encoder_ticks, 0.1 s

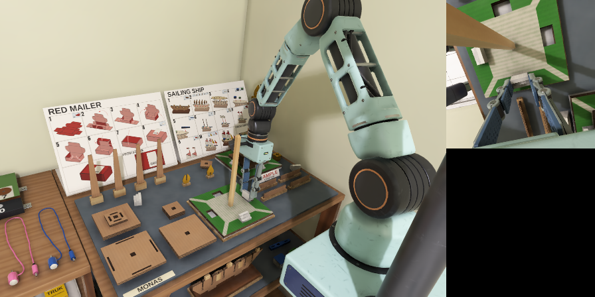R joints 14 40 1 110 6 34 -108, 459 -77 66, -7 9 -99, 100 0 -7, 35. Torso joints 425. Base. Camera -141 525 674, 69 -55 -48, -59 -81 8
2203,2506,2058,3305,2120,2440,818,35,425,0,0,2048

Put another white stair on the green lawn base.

2205,2510,2059,3304,2120,2437,816,31,425,0,0,2048
